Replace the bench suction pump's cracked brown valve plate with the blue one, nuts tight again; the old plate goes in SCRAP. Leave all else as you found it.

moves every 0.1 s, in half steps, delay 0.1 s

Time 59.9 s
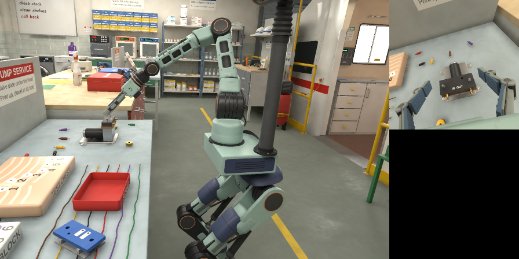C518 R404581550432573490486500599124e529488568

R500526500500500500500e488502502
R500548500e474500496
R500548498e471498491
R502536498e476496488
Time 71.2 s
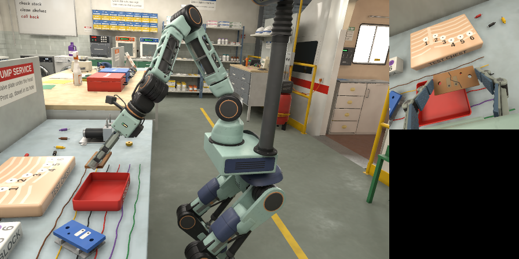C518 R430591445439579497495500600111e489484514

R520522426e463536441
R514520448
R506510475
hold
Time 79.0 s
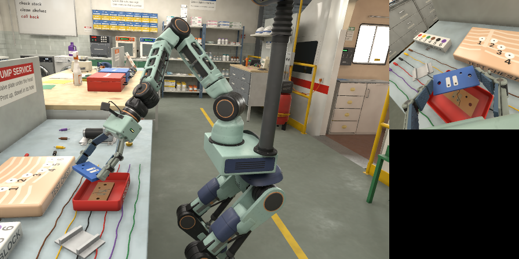C518 R430591428451568446425500567111e483492536

R477482608500522500500e568472543
R477484608500522500500e571474538
R477484608502520500500e570478533
R477484608502520500500
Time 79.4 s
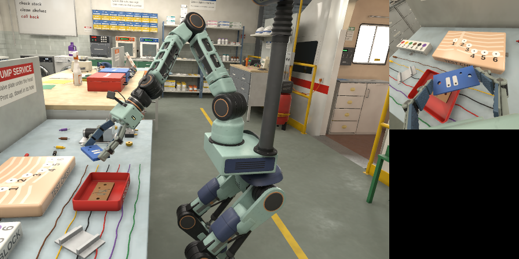C518 R426588449444568453435500576111e498486546

R477484608500520500500
R479486608500520500500
R477486608500520500500
R477486608502522500500
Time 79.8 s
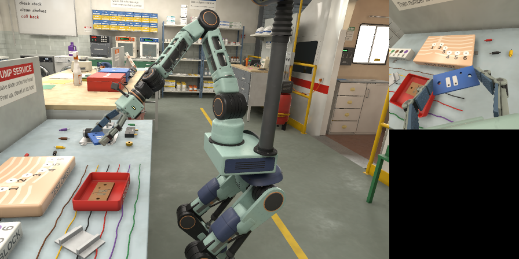C518 R421584473438568462447500585111e512482552

R477488608502522500500
R479488610500522500500
R479488610500520500500
R479490610502520500500
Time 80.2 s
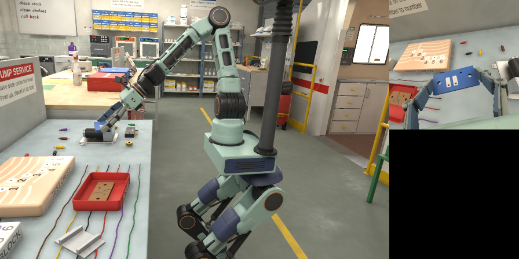C518 R415581499432569473463501593111e524479551

R477492608502520500500
R479494610500520500500
R479496610500518500500
R479498608502514500500
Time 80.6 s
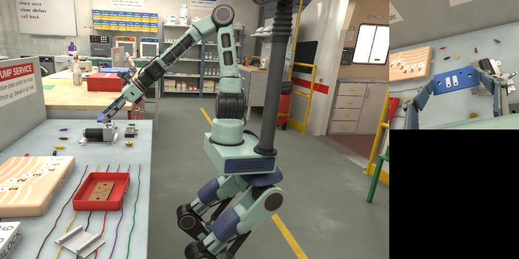C518 R410580523429569483477501597111e528477548

R480502602502510500500
R483508595502508500500
R487520567
R493526533
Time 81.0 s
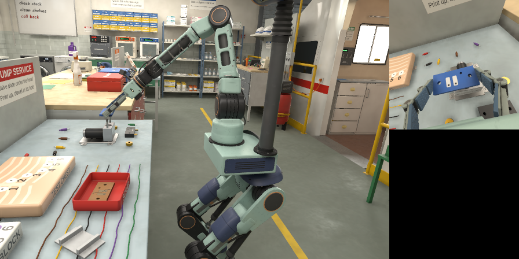C518 R406580546428569489485500599111e525478550

R496518514
hold
hold
hold
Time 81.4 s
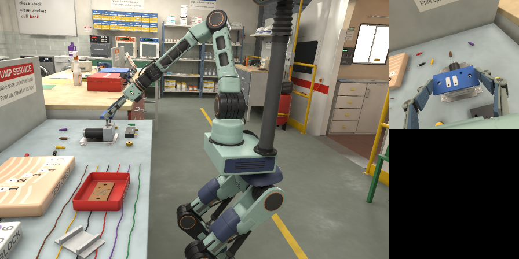C518 R405584550428568490486500599111e524481556

hold
R500500500
R500502502
R500506502
R500510502
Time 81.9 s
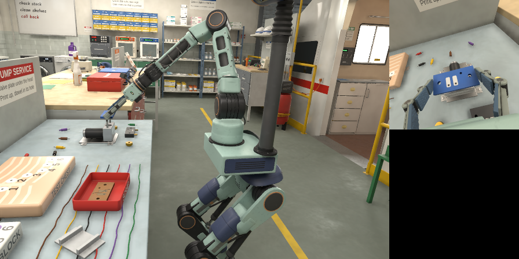C518 R405584551428569490486500599111e524481556

R500512500
R500510500
R500510500
R502512500
